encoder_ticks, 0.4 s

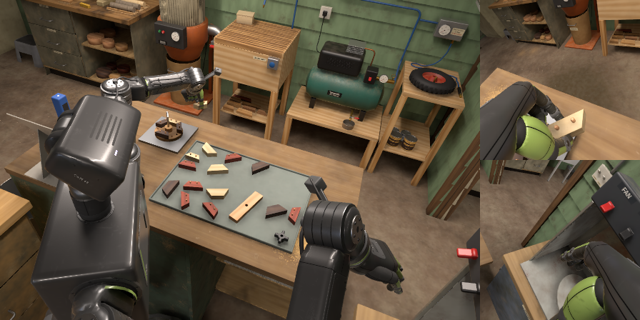R joints 114 46 -74 100 -98 98 -127, 490 -198 430, 0 0 -100, 100 0 0, 96, tips 15 -12 123, 21 106 124, 4 106 125, -13 107 122, -28 104 102. L joints 81 99 -86 78 56 -74 99, 301 778 178, 25 5 -97, 33 -94 3, 9, tips 15 -31 124, 15 -65 125, 7 -45 63, -10 -43 56, -22 -41 51. Torso joints 472. Base. Camera 185 -458 991, 18 72 -67, 98 -19 7
3345,2570,1204,3188,936,3161,598,96,15,-12,123,21,106,124,4,106,125,-13,107,122,-28,104,102,2975,3180,1072,2932,2685,1207,3176,9,15,-31,124,15,-65,125,7,-45,63,-10,-43,56,-22,-41,51,472,0,0,2048

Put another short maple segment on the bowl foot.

3344,2570,1204,3187,935,3161,598,96,15,-12,123,21,106,124,4,106,125,-13,107,122,-28,104,102,2952,3213,1092,2869,2692,999,3434,0,17,-47,119,18,-49,120,7,-45,62,-11,-43,56,-21,-41,51,472,0,0,2048
